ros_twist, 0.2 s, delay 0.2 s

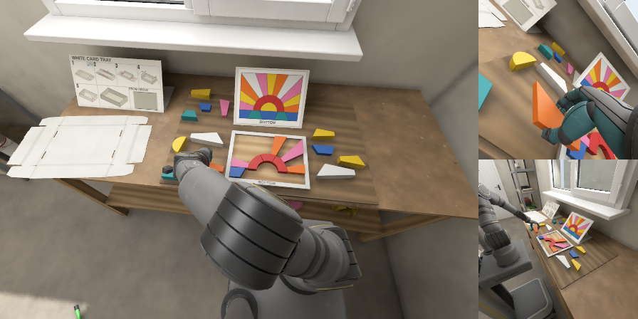R 333 319 77, 0 0 -100, 99 -10 0, 35, tips 13 14 104, 17 62 105, 3 61 105. Base. Camera 6 166 691, 51 5 -86, 10 -100 0

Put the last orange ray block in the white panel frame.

twist: {linear: {x: 0.179, y: -0.184, z: -0.006}, angular: {x: 0.01, y: 0.01, z: -0.93}}
gripper: {position: 0.020}
thumb: {thumb_x: 0.000, thumb_y: 0.000, thumb_z: 0.000}
index: {index_x: 0.000, index_y: 0.000, index_z: 0.000}
middle: {middle_x: 0.000, middle_y: 0.000, middle_z: 0.000}
cmd_vel: {linear: {x: 0.000, y: 0.000}, angular: {z: 0.00}}
